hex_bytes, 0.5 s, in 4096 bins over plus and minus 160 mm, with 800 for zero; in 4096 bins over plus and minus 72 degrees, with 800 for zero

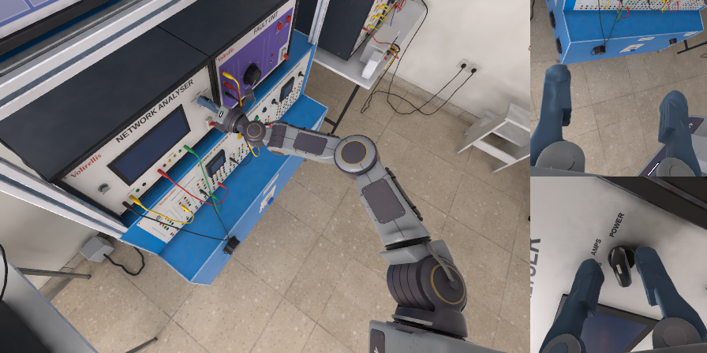R -129 536 488, -81 0 58, 37 78 51, 26. L -62 286 -266, -18 68 71, 85 -25 46, 72. Base. Camera 726, 7 90 43, 100 -7 0

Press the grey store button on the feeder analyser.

7EC7F26858028017F2FEB800800800800800800000800800800
